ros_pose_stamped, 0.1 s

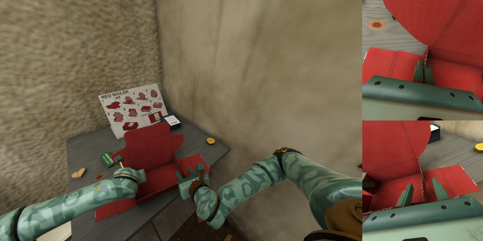R 442 -187 69, 90 -3 -44, -5 -100 -3, 49. L 529 22 40, 60 -2 -80, -4 -100 0, 2. Base. Head -26 34. Camera 161 -39 556, 75 -36 -56, -43 -90 0
right_pose: {position: {x: 0.4422, y: -0.1871, z: 0.0687}, orientation: {x: 0.849, y: -0.027, z: 0.527, w: 0.001}}
right_gripper: {position: 0.0490}
left_pose: {position: {x: 0.5288, y: 0.0220, z: 0.0399}, orientation: {x: 0.949, y: -0.018, z: 0.315, w: 0.005}}
left_gripper: {position: 0.0020}
base: {forward: 0.0000, left: 0.0000, turn_left: 0.000}
head: {pan: -0.448, tilt: 0.588}

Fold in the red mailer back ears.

right_pose: {position: {x: 0.4654, y: -0.1874, z: 0.0577}, orientation: {x: 0.850, y: -0.020, z: 0.527, w: -0.003}}
right_gripper: {position: 0.0460}
left_pose: {position: {x: 0.5293, y: 0.0221, z: 0.0399}, orientation: {x: 0.948, y: -0.018, z: 0.318, w: 0.004}}
left_gripper: {position: 0.0004}
base: {forward: 0.0002, left: -0.0001, turn_left: 0.000}
